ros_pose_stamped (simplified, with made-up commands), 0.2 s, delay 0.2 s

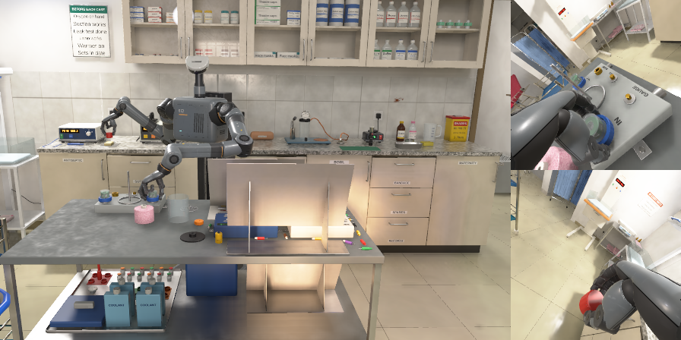R 87 -677 222, 0 0 -100, 45 -90 0, 32, tips 17 21 123, 26 70 125, 6 69 125, -14 43 57. L 603 120 65, 1 1 -100, -45 89 1, 49, tips 17 -14 124, 27 -81 125, 6 -80 125, -13 -41 59. Base. Camera 2040 1394 656, -86 -45 -24, -47 89 2
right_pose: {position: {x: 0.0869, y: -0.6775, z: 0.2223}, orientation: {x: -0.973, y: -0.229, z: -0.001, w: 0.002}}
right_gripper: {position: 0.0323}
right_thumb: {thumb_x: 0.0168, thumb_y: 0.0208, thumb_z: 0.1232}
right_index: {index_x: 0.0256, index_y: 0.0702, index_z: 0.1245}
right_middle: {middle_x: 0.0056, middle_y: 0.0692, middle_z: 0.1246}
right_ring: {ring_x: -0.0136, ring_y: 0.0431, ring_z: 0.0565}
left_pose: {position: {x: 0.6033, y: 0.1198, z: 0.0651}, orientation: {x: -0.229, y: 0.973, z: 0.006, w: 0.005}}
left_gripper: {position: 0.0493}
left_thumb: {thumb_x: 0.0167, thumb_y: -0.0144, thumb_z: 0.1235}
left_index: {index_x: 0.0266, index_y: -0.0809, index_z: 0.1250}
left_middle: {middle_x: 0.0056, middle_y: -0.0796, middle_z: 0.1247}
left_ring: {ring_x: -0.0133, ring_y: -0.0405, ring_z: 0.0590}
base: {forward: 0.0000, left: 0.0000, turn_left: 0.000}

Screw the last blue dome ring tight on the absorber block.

right_pose: {position: {x: 0.0870, y: -0.6773, z: 0.2227}, orientation: {x: -0.973, y: -0.229, z: -0.001, w: 0.002}}
right_gripper: {position: 0.0177}
right_thumb: {thumb_x: 0.0174, thumb_y: 0.0348, thumb_z: 0.1202}
right_index: {index_x: 0.0256, index_y: 0.0639, index_z: 0.1230}
right_middle: {middle_x: 0.0056, middle_y: 0.0614, middle_z: 0.1219}
right_ring: {ring_x: -0.0134, ring_y: 0.0425, ring_z: 0.0560}
left_pose: {position: {x: 0.6034, y: 0.1196, z: 0.0650}, orientation: {x: 0.179, y: 0.984, z: 0.003, w: 0.000}}
left_gripper: {position: 0.0345}
left_thumb: {thumb_x: 0.0177, thumb_y: -0.0299, thumb_z: 0.1215}
left_index: {index_x: 0.0257, index_y: -0.0722, index_z: 0.1245}
left_middle: {middle_x: 0.0056, middle_y: -0.0709, middle_z: 0.1233}
left_ring: {ring_x: -0.0132, ring_y: -0.0413, ring_z: 0.0575}
base: {forward: -0.0001, left: 0.0000, turn_left: 0.000}
